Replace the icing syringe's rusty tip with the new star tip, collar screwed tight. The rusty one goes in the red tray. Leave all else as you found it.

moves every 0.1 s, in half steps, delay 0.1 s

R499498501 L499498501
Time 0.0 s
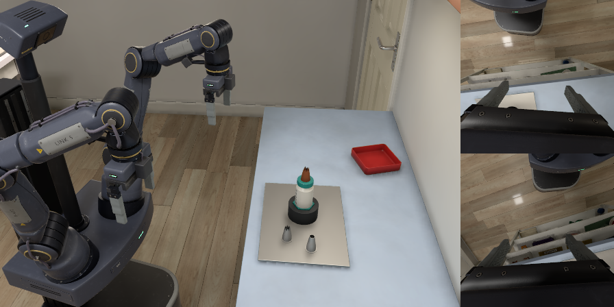C534 R443657434500600500535500594110e371630437 L487656529500600500535500594110e428630568

R499496501 L499496501
R499488501e500488500 L499488501e500490500
R497476500e500476500 L499476501e500476500
R497464500e499464499 L497464500e500462500
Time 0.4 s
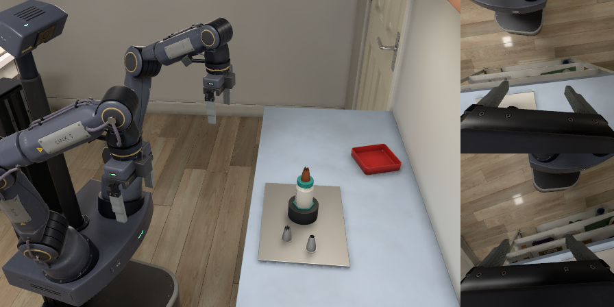C534 R443655434500600500535500594110e371629437 L487654529500600500535500594110e428629568

R499456501e500458500 L497456500e501458499
R499448501e504456502 L499448501e503456497
R499446501e506456500 L499446501e500456492
R497446500e504456499 L499448501e496454490
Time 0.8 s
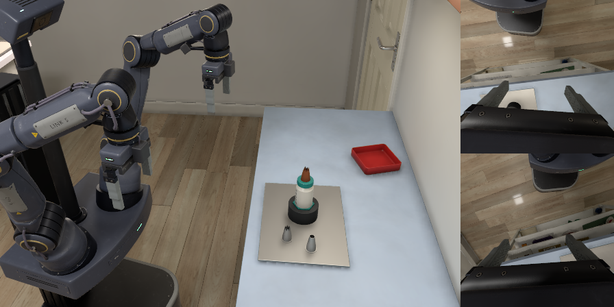C534 R443644434500600500535500594110e372619437 L487643529500600500535500594110e428618567

R497452500e503456500 L497452500e498454494
R499456501e501456501 L497454500e499456499
R499456501e500456500 L499454501e501456501
R499454501e500456500 L499454501e500456500
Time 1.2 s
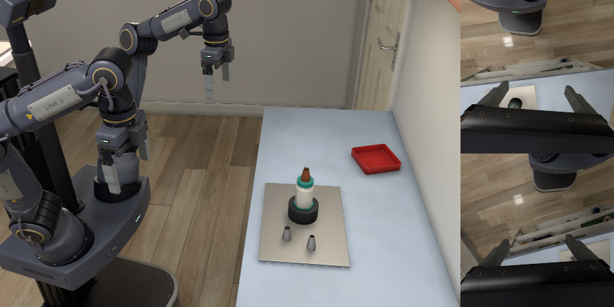C534 R443635434500600500535500594110e372609437 L487633529500600500535500594110e428609566

R497452500e500454500 L499454501e500456500
R499454501e500456500 L497454500e500456500
R499456501e500456500 L497454500e501456501
R499456501e500454500 L499456501e503456503
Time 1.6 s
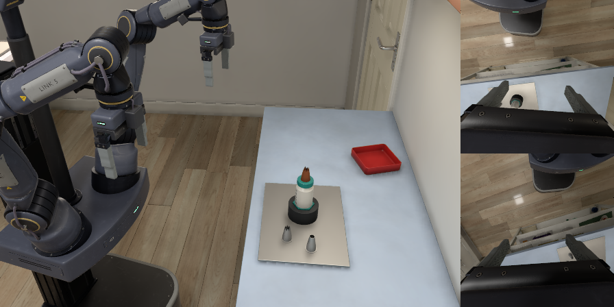C534 R443625434500600500535500594110e372600437 L487624528500600500535500594110e428599567

R499454501e500454500 L499454501e501456501
R497454500e500456500 L499454501e500456500
R497452500e500456500 L497452500e499456499
R496454501e500456500 L497456500e501456501
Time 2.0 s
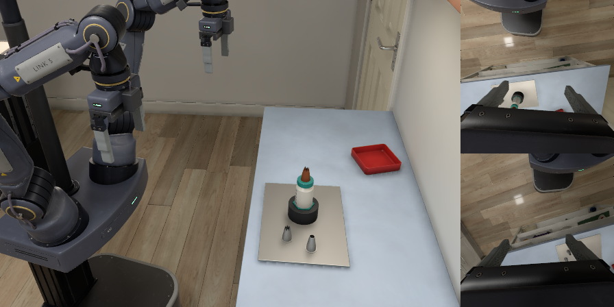C534 R443617433500600500535500594110e372592437 L487616529500600500535500594110e428592567

R497454503e500456500 L499454501e501456501
R499462501e497456500 L499460501e502458506
R499470501e494458500 L499468501e500458508
R499480501e497472500 L497480503e500472506
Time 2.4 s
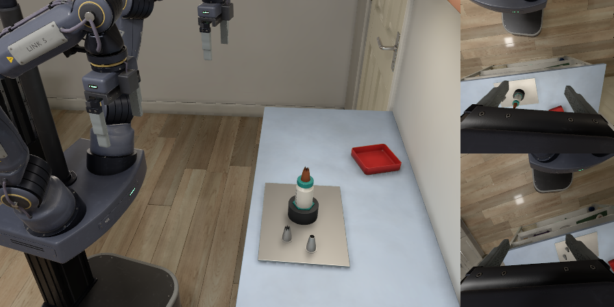C534 R443608434500600500535500594110e371581437 L487606528500600500535500594110e428581568

L497492503
hold
hold
hold
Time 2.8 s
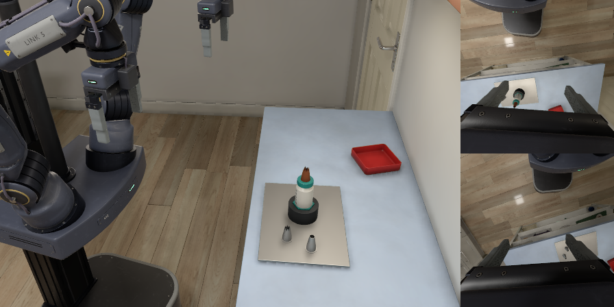C534 R443607434500600500535500594110e371580437 L487606529500600500535500594110e428580568

hold
L497498500 B505502499
B515505496
B529510492
B543514489
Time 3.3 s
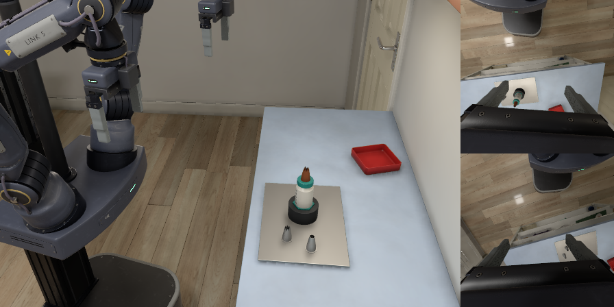C534 R445607433500600500535500593110e376580437 L490605528500600500536500593110e435580567

B552518487
B558520486
B560521485
B558519485
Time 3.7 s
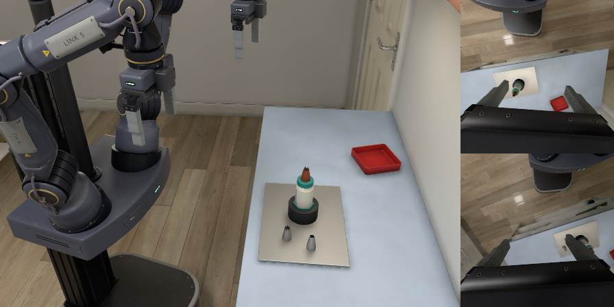C534 R466607429500600500539500592110e397580436 L514606522500600500539500592110e461580564

B552517486
B543514489
B530510492
B517506496
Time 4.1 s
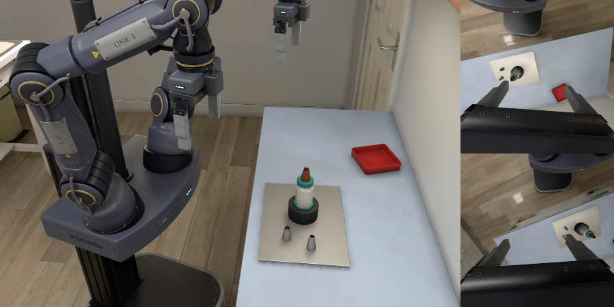C534 R484607425500600500542500591110e413580434 L536606516500600500542500591110e481580560

hold
hold
hold
hold
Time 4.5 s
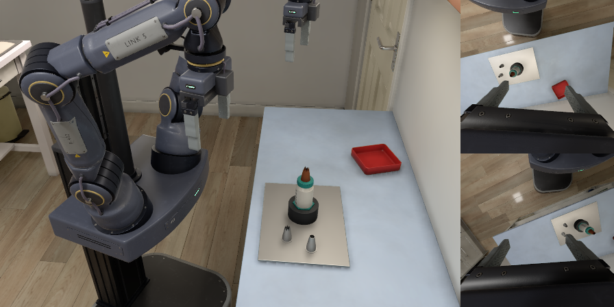C534 R486607425500600500543500590110e414580434 L538605516500600500543500590110e483580560

hold
hold
R496498501
hold
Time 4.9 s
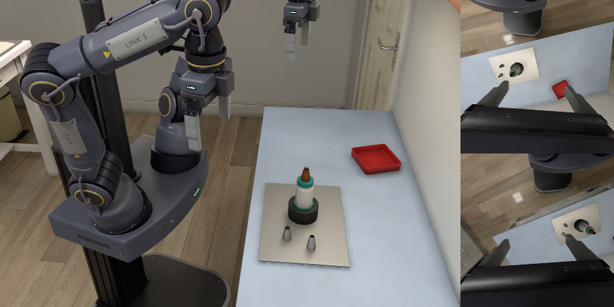C534 R486607425500600500543500590110e415580434 L538606515500600500543500590110e483580560

hold
R500500503500502500460 L499502501500500500460
R508508512500510500460 L502512506500502500460
R520520522500522500460 L508524512500504500460
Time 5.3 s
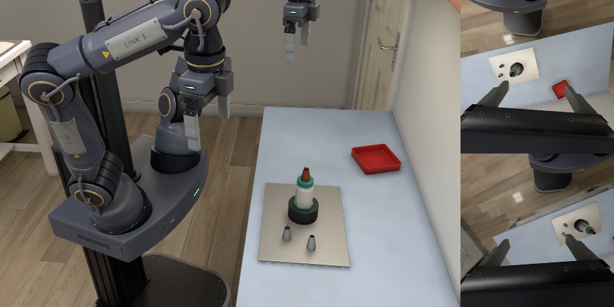C534 R486607425500600500544500590110e415580434 L538606515500600500543500590110e483580560

R535534536500538500500 L516542518500506500500
R548544548500552500500 L523556523500508500460
R556552557500562500472 L528572529499510499466
R560556562499566499500 L531582532499510499500
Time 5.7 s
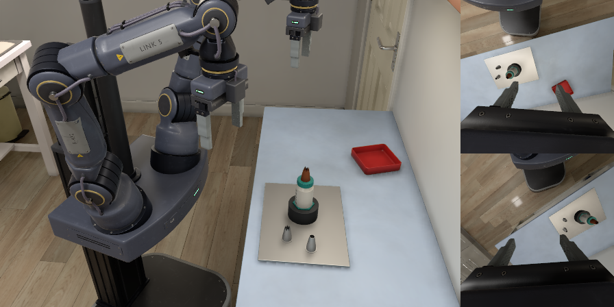C534 R495615433499600500568500573073e421580435 L543616519500600500547500588059e482580564

R562558563499568499500 L531586534500512500500
R560558562501566499500 L531586532500512500500
R562558560501568499500 L534586532500512500500
R562556560501568499500 L534586532499512499500
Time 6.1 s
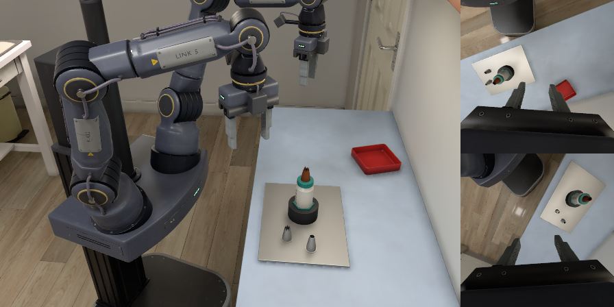C534 R508627445499600500594501533067e433581438 L550634526499600500554500584046e483581566

R562556560499568499500 L532586533499512499500
R563558562499568499500 L531584532500512497500
R562558563501568499500 L527572527501510499500
R562560563501568499500 L523560523500508500500
